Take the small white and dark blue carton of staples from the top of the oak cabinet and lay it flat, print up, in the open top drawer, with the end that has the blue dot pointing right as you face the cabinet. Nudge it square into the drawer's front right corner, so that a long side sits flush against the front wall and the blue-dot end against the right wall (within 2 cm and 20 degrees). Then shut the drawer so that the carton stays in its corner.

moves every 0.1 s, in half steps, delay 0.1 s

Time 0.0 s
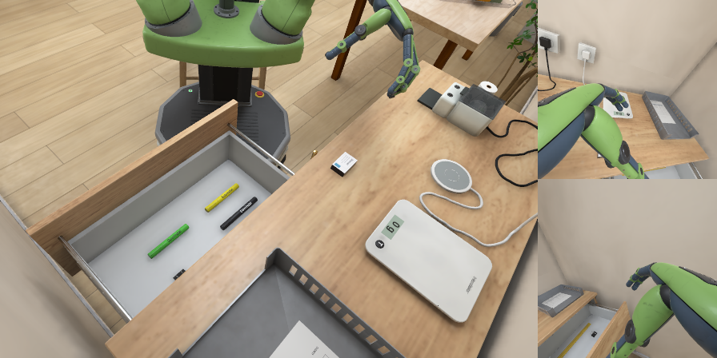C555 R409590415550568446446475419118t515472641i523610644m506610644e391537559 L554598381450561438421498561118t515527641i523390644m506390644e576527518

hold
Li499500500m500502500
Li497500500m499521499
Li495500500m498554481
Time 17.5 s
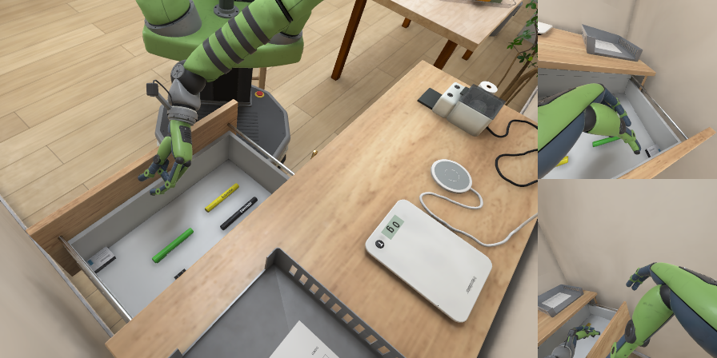C555 R408590415550568446446475419118t515472641i523610644m506610644e391537559 L452663356445568451434500575017t516483647i515436644m506466579e538573433

L504448596501426498500
L484466601503426499500
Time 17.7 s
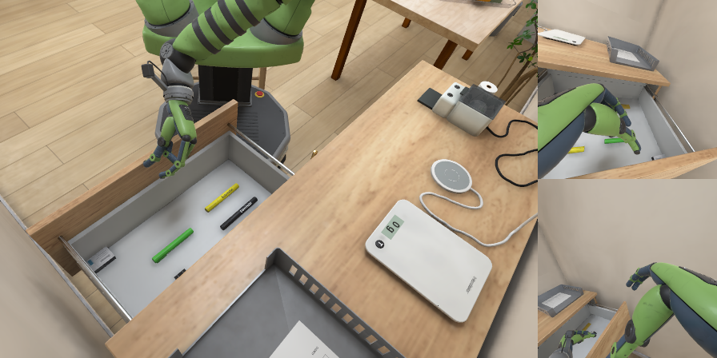C555 R408590415550568446446475419118t515472641i523610644m506610644e391537559 L455658361453567443423500564017t516483647i515436644m506466579e534568436

L464486606503426499500e377522511
L449502607501426498500
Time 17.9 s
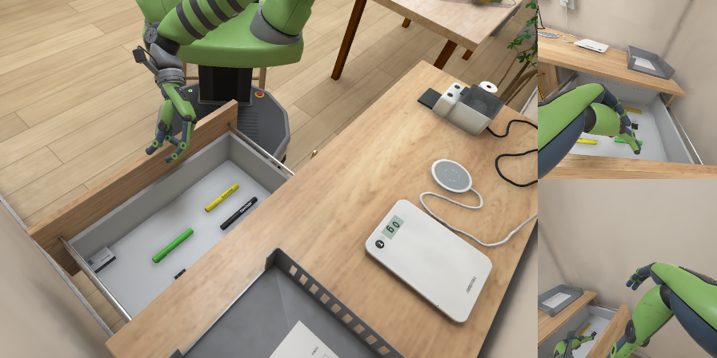C555 R408590415550568446446475419118t515472641i523610644m506610644e391537559 L456654370469568433409500542017t516483647i515436644m506466579e527567438

L446522600498426499500e351550520
L450540589498428499500m500500502e345550535
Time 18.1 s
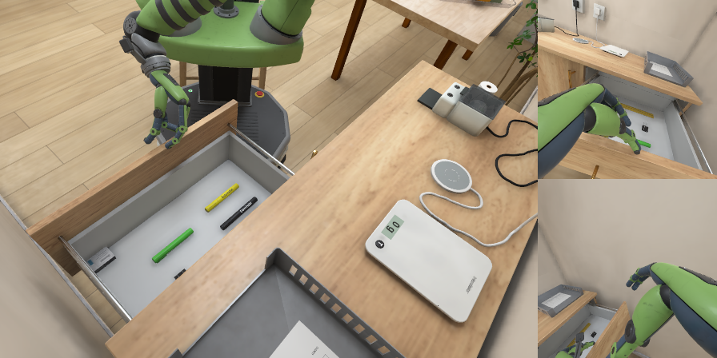C555 R408590415550568446446475419118t515472641i523610644m506610644e391537559 L454653376479568430404499528017t516483647i515436644m506466579e517569439

L464564569496434500500t499500499e351554540
L478582547494440499500e365562541
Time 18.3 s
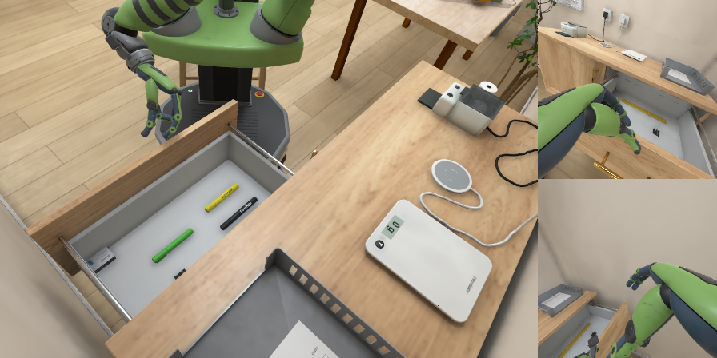C555 R408590415550568446446475419118t515472641i523610644m506610644e391537559 L451655384494568427400500508017t516483647i515436644m506466579e505573441

L496588523494448499500e391562535
L512582502494458499500e423558523
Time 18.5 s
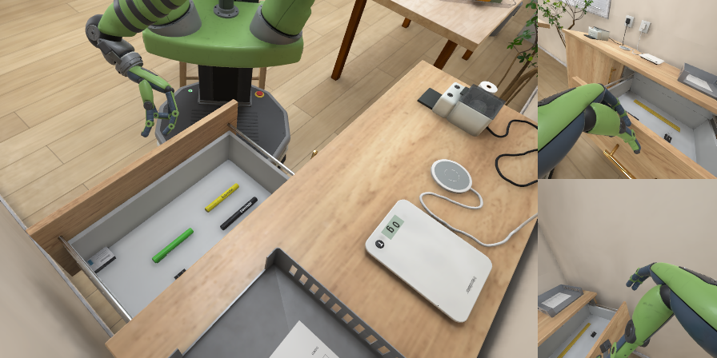C555 R408590415550568446446475419118t515472641i523610644m506610644e391537559 L448662390511567426401500485016t516482647i515436644m506466579e493577444

L531558481496472500500m500501502
L547534465
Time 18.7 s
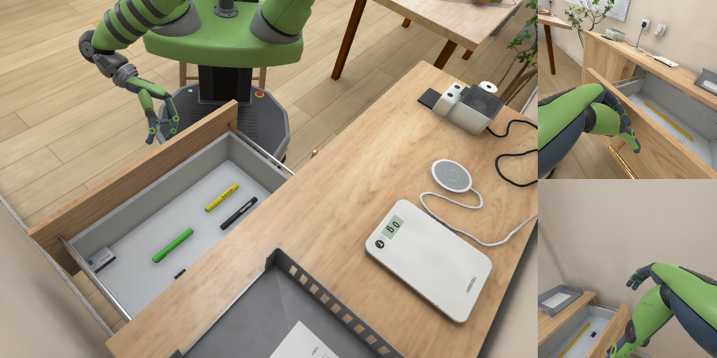C555 R408590415550568446446475419118t515472641i523610644m506610644e391537559 L449669391521565427404500472016t516481647i515436644m506465580e486582447

L563514448
L575504436500498500500
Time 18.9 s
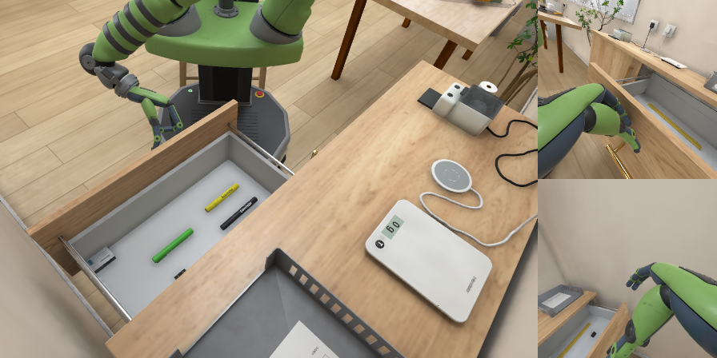C555 R408590415550568446446475419118t515472641i523610644m506610644e391537559 L452672390525565428406500467015t516481647i515436644m506466580e484585446

L586502424i500496501
L590502422500500500500i500495502
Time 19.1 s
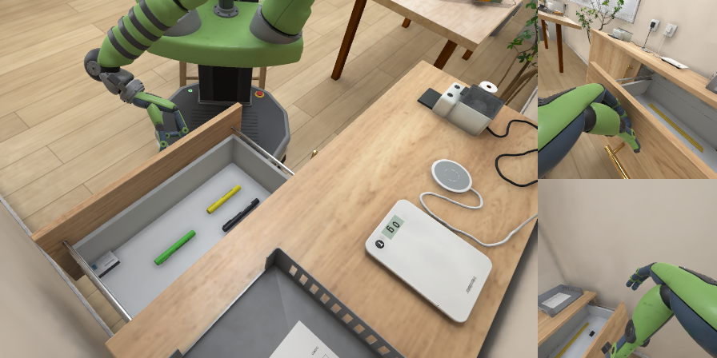C555 R408590416550567446446475419118t515472641i523610644m506610644e391537559 L457673385526564428406500466013t516481647i515439643m506466580e488584444

R502498501 L590500422i500494502
L592498421
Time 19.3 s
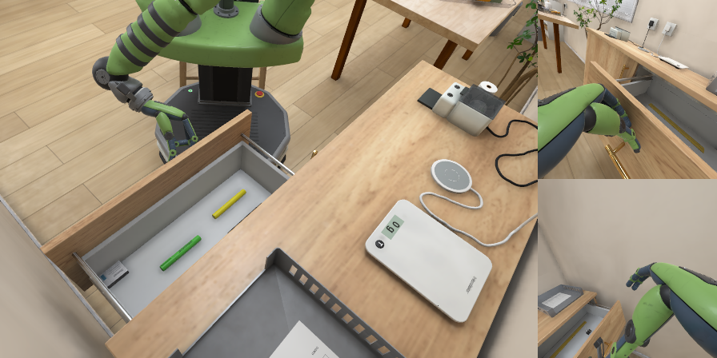C555 R408590415550567446446475419118t515472641i523610644m506610644e391537559 L464674379527565428406500465014t516481647i515439643m506466580e492584442

L592498421i500494502
L592498421i500494502
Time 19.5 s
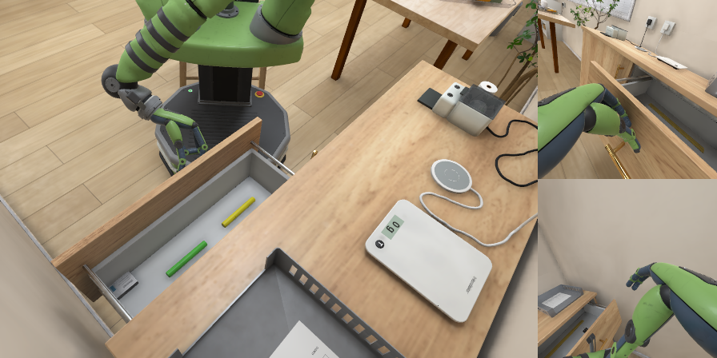C555 R408590415550567446446475419118t515472641i523610644m506610644e391537559 L471674373527565428406500465014t516481647i515438643m506466580e496583439

L592498421i500493502
L592498421
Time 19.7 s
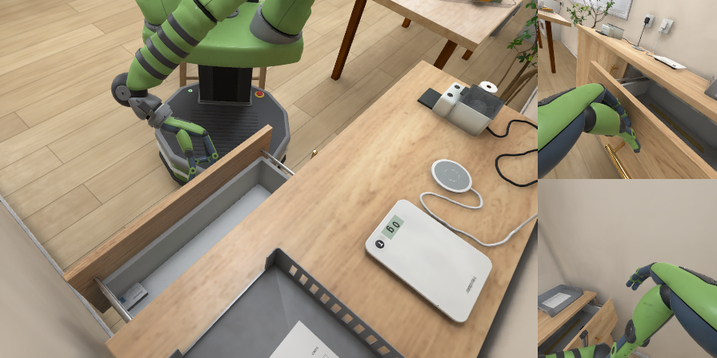C555 R408590415550567446446475419118t515472641i523610644m506610644e391537559 L478674366527565428406500465014t516481647i515438644m506466580e501583437

L591498423i499493501
L591498423i499493501
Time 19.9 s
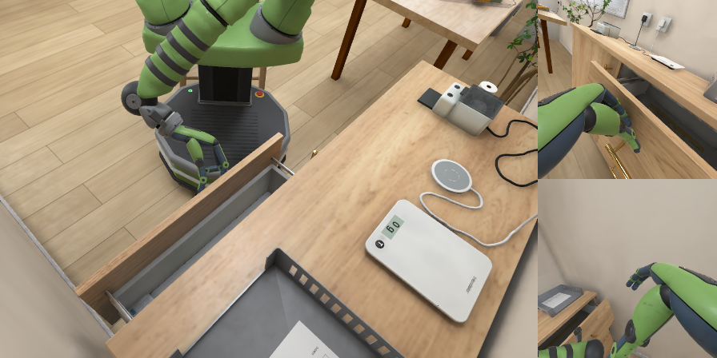C555 R408590415550567446446475419118t515472641i523610644m506610644e391537559 L483674362527565428406500465014t516481647i516437644m506466580e505583435

L588498428
L581498433
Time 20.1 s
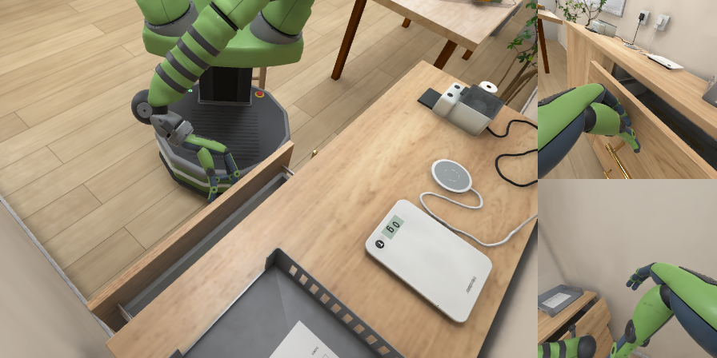C555 R408590415550567446446475419118t515472641i523610644m506610644e391537559 L491674354527565428406500465015t516481647i515436644m506466580e509584434

L571498443
L559498453
